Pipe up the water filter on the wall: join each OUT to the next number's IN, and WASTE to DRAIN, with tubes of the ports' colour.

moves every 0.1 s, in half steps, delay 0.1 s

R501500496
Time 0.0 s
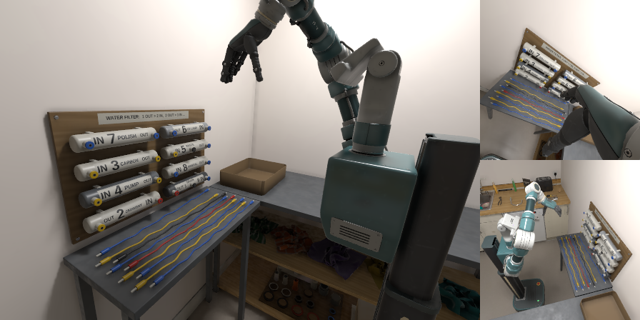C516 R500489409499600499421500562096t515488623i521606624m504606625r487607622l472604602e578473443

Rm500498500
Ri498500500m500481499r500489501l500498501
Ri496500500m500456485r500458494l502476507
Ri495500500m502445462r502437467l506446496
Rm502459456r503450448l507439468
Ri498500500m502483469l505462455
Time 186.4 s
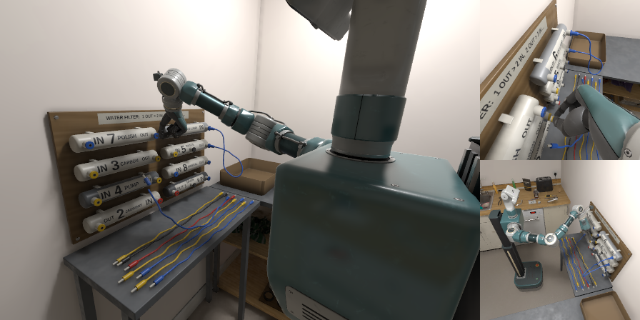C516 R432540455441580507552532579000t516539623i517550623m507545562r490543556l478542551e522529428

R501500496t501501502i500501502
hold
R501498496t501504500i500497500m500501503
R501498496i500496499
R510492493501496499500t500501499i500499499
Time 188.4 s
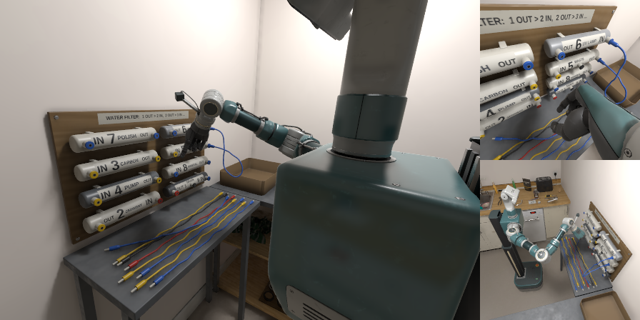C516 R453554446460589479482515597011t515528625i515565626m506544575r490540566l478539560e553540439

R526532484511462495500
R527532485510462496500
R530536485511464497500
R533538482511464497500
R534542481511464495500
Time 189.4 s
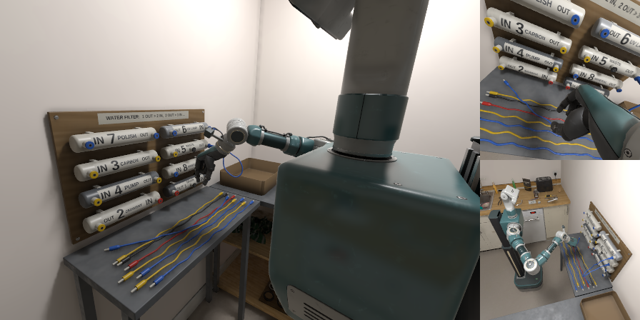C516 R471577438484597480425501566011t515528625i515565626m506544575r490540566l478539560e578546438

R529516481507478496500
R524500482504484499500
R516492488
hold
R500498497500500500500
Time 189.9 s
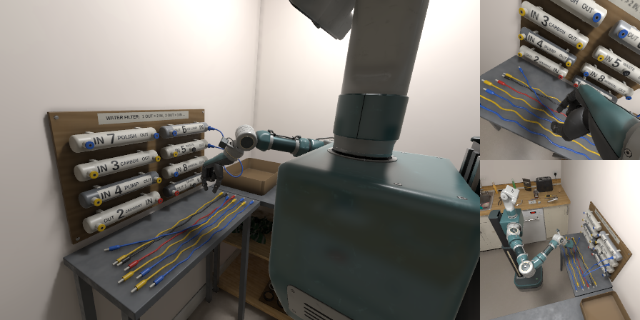C516 R479581434490598483414500552011t515528625i515565626m506544575r490540566l478539560e586546436

hold
hold
R493496496499502501500
R480492491497506503500
R461502488494508503500
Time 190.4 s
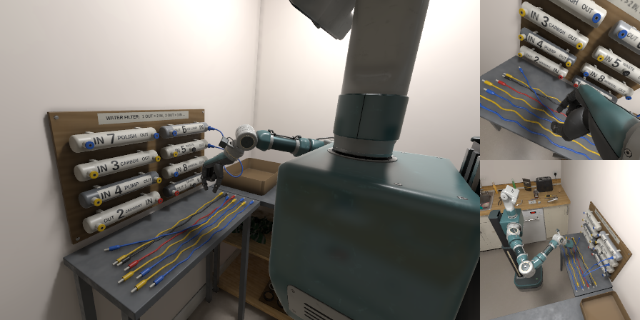C516 R477580434489598482415500553011t515528625i515565626m506544575r490540566l478539560e584546437

R444516485493510504500
R428530480491512505500
R418538476491514505500
R410542473490516507500
R407544473490518507500e418530496
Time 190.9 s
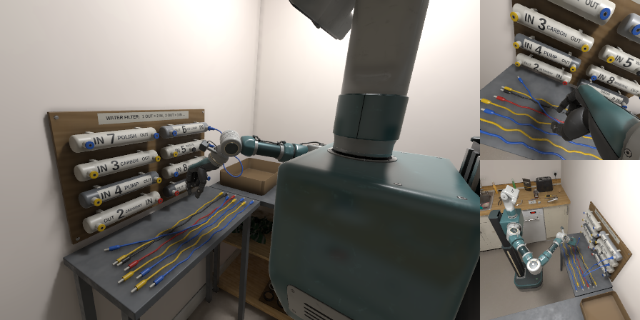C516 R462586430484596477420501560011t515528625i515565626m506544575r490540566l478539560e570552438

R407544473490518507500
R404542473489520508500
R406544471489522508500
R406544471490522510500
R409542471491522511500
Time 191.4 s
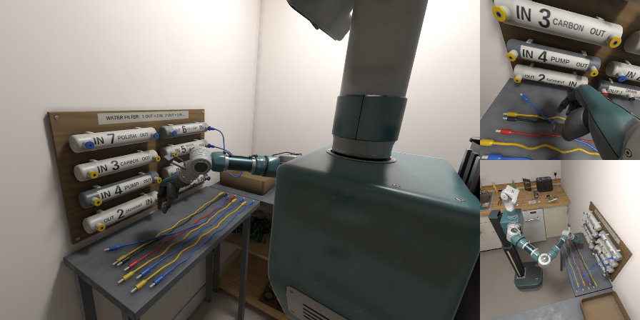C516 R436598424473592471432503573011t515528625i515565626m506544575r490540566l478539560e547561435

R413542473491520511500
R423538474494518511500
R435534476494516511500e446526464
R454532481496514510500e461520471
R471532487497510506500
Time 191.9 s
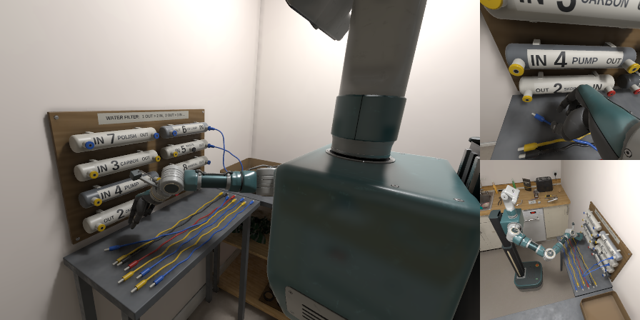C516 R413609418460586469445504583011t515528625i515565626m506544575r490540566l478539560e528570425

R486522491499506504500
hold
hold
hold
hold
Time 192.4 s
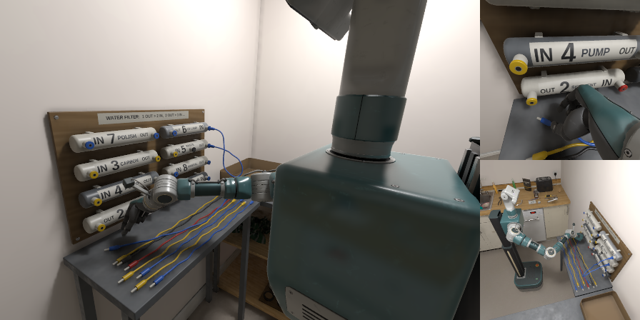C516 R409613416455584470449503586011t515528625i515565626m506544575r490540566l478539560e525573422

Re496492501
Re494470511
R500498497e490452518
Re490448518
R501500499e487446515
Re487444512
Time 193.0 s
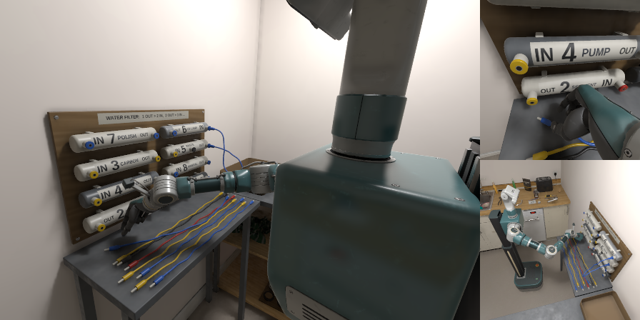C516 R408613416455584470449503586011t515528625i515565626m506544575r490540566l478539560e524565425

Re483444508
R501498499501500499500e482446504
Re482446501
Re482450498
hold
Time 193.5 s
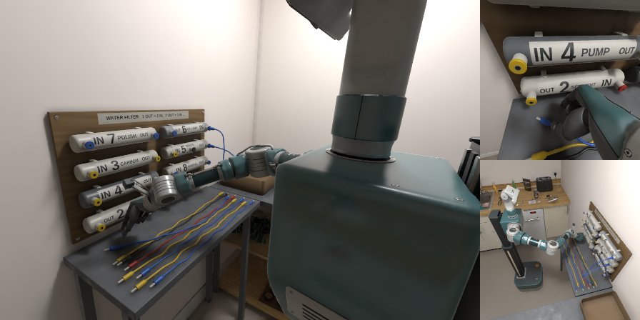C516 R408613416455584471449503586011t515528625i515565626m506544575r490540566l478539560e521550427

hold
R501502496
R493510490500504500500
R485522484500506500500
R476532478500508500500e467522474
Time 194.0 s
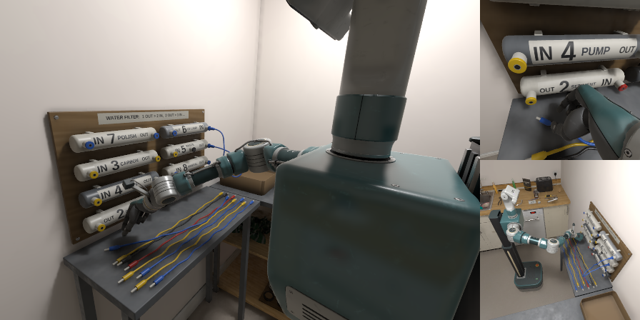C516 R408614416455584471450503586011t515528625i515565626m506544575r490540566l478539560e519548426

R475538477501510501500e465528470
R479540481503508500500e472530471
R489540488503506500500e481528477
R494530494
R499522496
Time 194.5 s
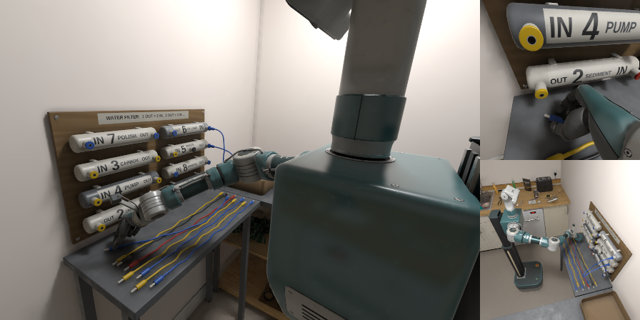C516 R402624412453585475456502590011t515528625i515565626m506544575r490540566l478539560e511554420

R501510496
hold
hold
Rt500504500i500497500
Rt500506500i500495500
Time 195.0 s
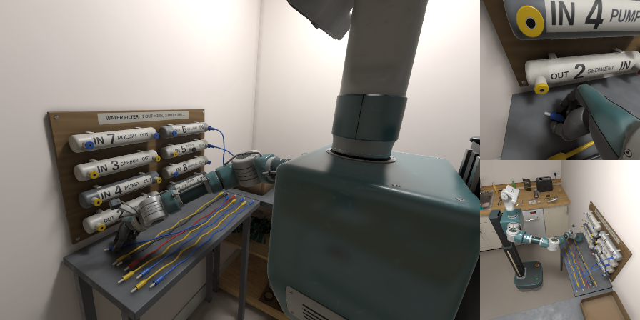C516 R402627412452584475456501590011t515528625i515565626m506544575r490540566l478539560e511556419

Rt500506500i500494500
R503504497499500499500t500506500i501494500
Rt500505500i501494500
Rt500503499i501496499
Rt500508497i501490497m500500498r500500499l501501498
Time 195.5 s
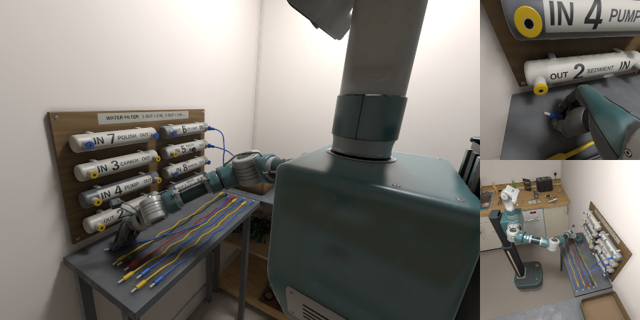C516 R402627412452584475456502590002t515534625i516560627m506544575r490540566l478539560e511556419

Rt501514495i502485494m500500497r500500497
R501504496t501516494i502484494m500500497l501500497
Rt501517494i502483493m500500497r500500497l501500497
Rm500500497r500500497
Ri503484494m500500497r500500497l500500498
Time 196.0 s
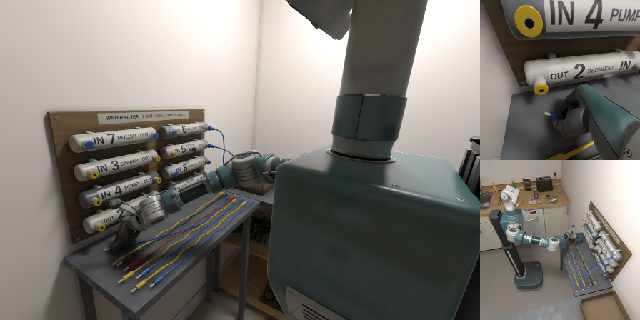C516 R402627412453584475456502590001t515535624i516558626m506544571r490540562l479539556e511556419

Rm500500497r500500497l500500498
hold
Rm500500497r500501497l500501498
hold
Rm500500497l500501498
hold
Rm500501497r500501499l500501499
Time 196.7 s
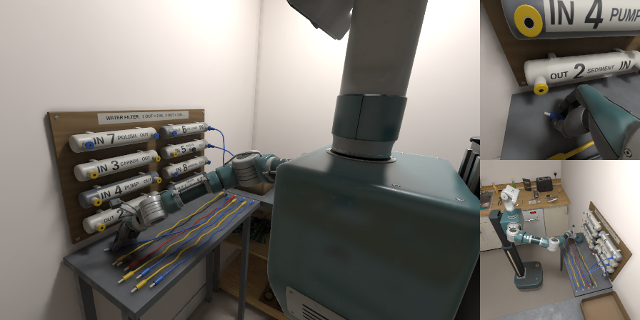C516 R402627412453584475456502590001t516535624i516558626m506545564r490541557l478541552e511556419

hold
R501500496
R501496496t502516494r500501499
hold
Rt501512496i501488496r500501499
Rt501508498i500492498
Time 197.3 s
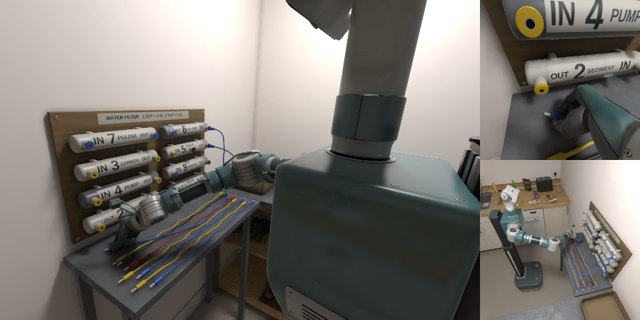C516 R402627412453585475456502590001t515536624i516558626m506545563r490542556l478541551e511556419

Rm500500501r499501500
hold
Rr500500501
R501498499
hold
hold
